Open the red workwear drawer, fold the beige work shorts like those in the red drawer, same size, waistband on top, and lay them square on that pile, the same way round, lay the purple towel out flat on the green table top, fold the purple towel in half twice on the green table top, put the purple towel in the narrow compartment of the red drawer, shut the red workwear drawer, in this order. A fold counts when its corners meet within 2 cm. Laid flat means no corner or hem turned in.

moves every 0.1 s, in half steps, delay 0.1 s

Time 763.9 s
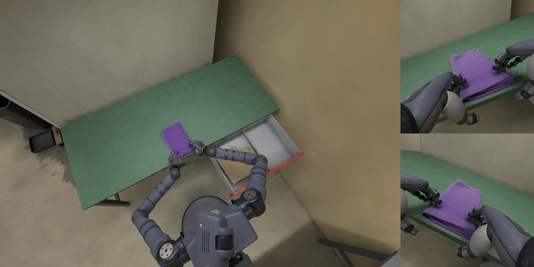C568 R489835353464593491449489585071t515504624i521590625m504590626r487590622l473591609e598786319 L465835338525593527551511415071t515496625i521411626m504410625r487410622l472408608e416791239

R503504495505500503500 L504504493505500503500
R505506492507500504500t500498500i500501500m500499499l500501499 L505506492508500503500t500502500i500498500m500499500r500498500l500499499
R508510488510500507500r500501500 L508508488513500506500
R510510485513502509500i500502500m500500499r500501500l500502499 L509510487513500509500t500502500i500498500m500499500r500498500l500498499
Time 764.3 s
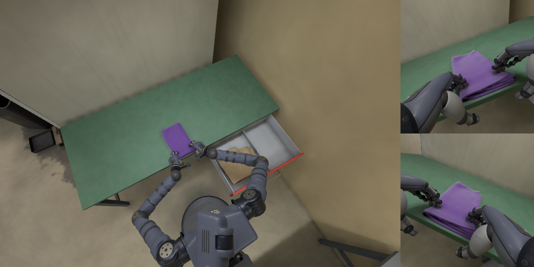C568 R490836351461592496449482584073t515503624i521591625m504591625r487592621l473590609e600788316 L465836337522592533550518415074t515498625i521409626m504408625r487408622l472408608e416794236

R508510484515502510500r500501500e520520473 L510510485515500510500l500500501
R508510484515500510500t500498500m499500500r500502500l499505498e518520471 L509510487515500510500t500502500i500498500m500499501r500499500l501500500
R507510485516500508500i500501500e516524468 L508512488516500508500
R509510487518502509500i500501500m499500501r500502500e516526465 L508512488516502508500t501502500i500498500m500499500r500498500l500498499
